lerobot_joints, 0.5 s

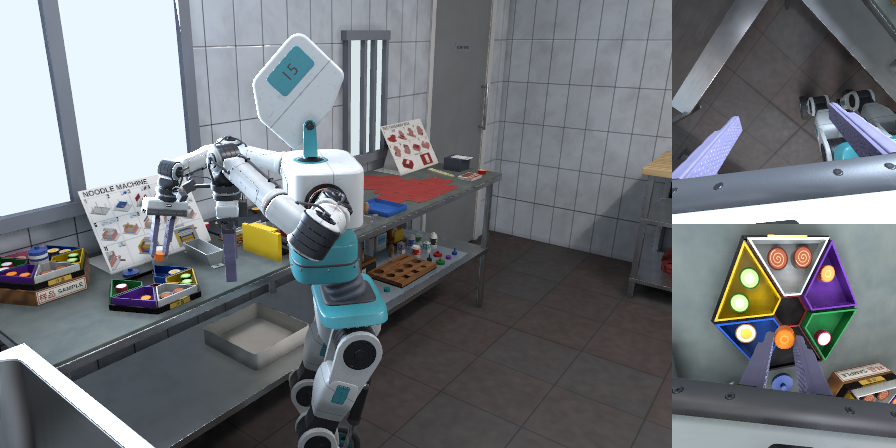R joints 100 35 -97 94 -89 76 -59, 538 -124 985, 21 12 -97, 85 47 24, 29. L joints 124 76 -90 126 117 -111 55, 300 320 1106, 0 0 -100, 0 -100 0, 128. Torso joints 372. Base. Camera 250 1572 1626, -15 -93 -32, -99 16 0
{"right_j1.pos": 100.0, "right_j2.pos": 34.6, "right_j3.pos": -96.7, "right_j4.pos": 94.2, "right_j5.pos": -89.0, "right_j6.pos": 76.4, "right_j7.pos": -58.8, "right_grip.pos": 23, "left_j1.pos": 123.8, "left_j2.pos": 76.0, "left_j3.pos": -89.9, "left_j4.pos": 126.3, "left_j5.pos": 117.2, "left_j6.pos": -111.0, "left_j7.pos": 55.4, "left_grip.pos": 100, "t1.pos": 372.0, "forward.pos": 0.0, "left.pos": 0.0, "turn_left.pos": 0.0}

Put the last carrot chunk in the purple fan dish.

{"right_j1.pos": 95.3, "right_j2.pos": 14.2, "right_j3.pos": -95.4, "right_j4.pos": 70.7, "right_j5.pos": -90.7, "right_j6.pos": 72.3, "right_j7.pos": -65.2, "right_grip.pos": 22, "left_j1.pos": 123.8, "left_j2.pos": 76.0, "left_j3.pos": -89.9, "left_j4.pos": 126.3, "left_j5.pos": 117.3, "left_j6.pos": -111.0, "left_j7.pos": 55.4, "left_grip.pos": 100, "t1.pos": 372.1, "forward.pos": -0.1, "left.pos": 0.0, "turn_left.pos": 0.0}
